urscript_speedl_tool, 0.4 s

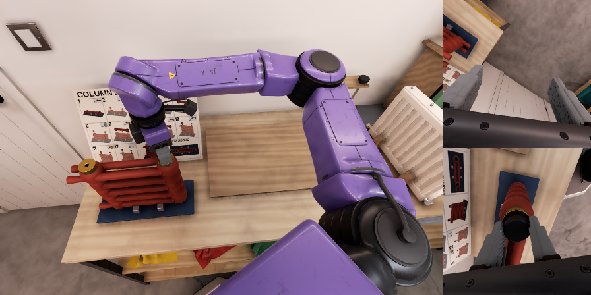R -150 424 315, 0 100 0, 46 0 -89, 35. L -540 235 74, 0 100 0, -84 0 -54, 94. Base. Head -33 52. Camera 695, 0 78 62, 100 0 0

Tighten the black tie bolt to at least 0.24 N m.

speedl(in_tool([0.000, 0.000, 0.000, 0.00, 0.00, -0.01]), a=5) # right
rq_move(114) # right
speedl(in_tool([0.000, 0.000, 0.000, 0.00, 0.00, 0.00]), a=5) # left
rq_move(0) # left
set_base([0.000, 0.000, 0.000])
set_head([0.00, 0.00])
